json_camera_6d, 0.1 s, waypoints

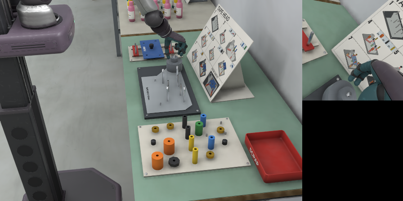R 108 -214 1623, 3 82 57, 87 -31 40, 48, tips 15 15 125, 24 78 126, 5 78 125, -10 42 57, -22 41 53. Base. Camera 845, -3 -82 -57
{"arm": {"position": [0.108, -0.214, 1.623], "rotation": [-0.499, -0.479, 0.722, 0.866, -0.305, 0.396], "gripper": 0.048, "thumb": [0.015, 0.015, 0.125], "index": [0.024, 0.078, 0.126], "middle": [0.005, 0.078, 0.125], "ring": [-0.010, 0.042, 0.057], "little": [-0.022, 0.041, 0.053]}, "base": [0.000, 0.000, 0.000]}

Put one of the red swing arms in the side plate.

{"arm": {"position": [0.106, -0.239, 1.635], "rotation": [-0.445, -0.497, 0.745, 0.895, -0.280, 0.348], "gripper": 0.055, "thumb": [0.015, 0.012, 0.124], "index": [0.024, 0.082, 0.125], "middle": [0.006, 0.081, 0.125], "ring": [-0.010, 0.041, 0.061], "little": [-0.022, 0.040, 0.055]}, "base": [0.000, 0.000, 0.000]}
